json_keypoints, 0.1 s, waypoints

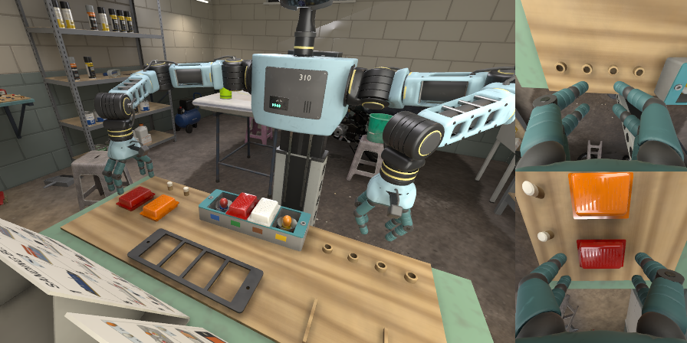R 465 -366 88, -1 0 -100, 100 0 -1, 93, tips 19 -55 131, 19 55 132, -19 55 131, -19 -55 132. L 382 307 119, -12 0 -99, 5 -100 0, 33, tips 19 25 131, 19 -25 131, -19 -25 131, -19 25 131. Base. Camera 878 236 464, -81 -37 -47, -43 90 4
{"right": {"points": [465.4, -366.7, 208.1, 408.1, -366.3, 88.4, 521.2, -366.0, 87.7], "thumb": [18.7, -54.8, 131.2], "index": [18.6, 54.5, 131.7], "middle": [-18.6, 54.8, 131.4], "ring": [-18.6, -54.5, 131.6]}, "left": {"points": [395.9, 306.8, 238.1, 383.1, 279.8, 118.8, 380.4, 333.2, 119.1], "thumb": [19.0, 24.6, 131.4], "index": [18.6, -25.1, 131.2], "middle": [-18.6, -25.4, 131.5], "ring": [-18.6, 25.3, 131.2]}, "base": [0.0, 0.0, 0.000]}

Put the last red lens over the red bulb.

{"right": {"points": [464.7, -366.0, 204.8, 408.0, -366.3, 84.9, 521.2, -365.8, 84.8], "thumb": [18.7, -54.9, 131.1], "index": [18.6, 54.8, 131.7], "middle": [-18.6, 55.1, 131.4], "ring": [-18.6, -54.0, 131.5]}, "left": {"points": [395.5, 308.1, 238.0, 383.1, 280.9, 118.7, 379.8, 334.6, 118.9], "index": [18.6, -25.4, 131.0], "middle": [-18.6, -25.4, 131.4]}, "base": [0.4, 0.7, -0.001]}
